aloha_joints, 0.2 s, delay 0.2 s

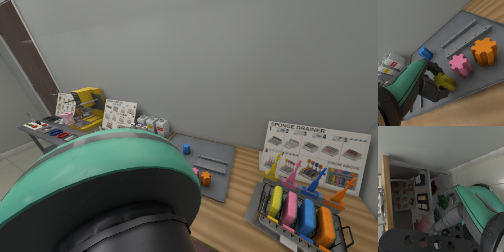R joints -50 -10 30 82 112 -61 -14, 73 -222 701, 55 83 -9, 57 -45 -69, 96, tips 15 -12 123, 21 106 124, 4 106 125, -13 107 122, -28 104 102. L joints -47 19 45 123 27 -53 24, 223 545 860, 4 4 -100, -74 -67 -6, 36, tips 16 -21 124, 24 -72 125, 6 -72 125, -10 -40 64, -21 -40 58. Torso joints 337. Base. Head 63 28. Camera 60 81 1421, 38 79 -49, 89 -45 -4
[-0.815, 0.325, 0.778, 2.146, 0.477, -0.923, 0.426, 0.38, 0.016, -0.021, 0.124, 0.024, -0.072, 0.125, 0.006, -0.072, 0.125, -0.010, -0.040, 0.064, -0.021, -0.040, 0.058, -0.867, -0.167, 0.524, 1.424, 1.947, -1.066, -0.253, 1.00, 0.015, -0.012, 0.123, 0.021, 0.106, 0.124, 0.004, 0.106, 0.125, -0.013, 0.107, 0.122, -0.028, 0.104, 0.102, 0.337, 0.000, 0.000, 0.000, 1.099, 0.488]

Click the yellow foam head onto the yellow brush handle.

[-0.832, 0.336, 0.822, 2.194, 0.512, -0.972, 0.430, 0.13, 0.018, -0.050, 0.115, 0.022, -0.055, 0.121, 0.006, -0.054, 0.120, -0.010, -0.040, 0.059, -0.021, -0.040, 0.054, -0.867, -0.167, 0.524, 1.424, 1.948, -1.066, -0.253, 1.00, 0.015, -0.012, 0.123, 0.021, 0.106, 0.124, 0.004, 0.106, 0.125, -0.013, 0.107, 0.122, -0.028, 0.104, 0.102, 0.337, 0.000, 0.000, 0.000, 1.096, 0.488]
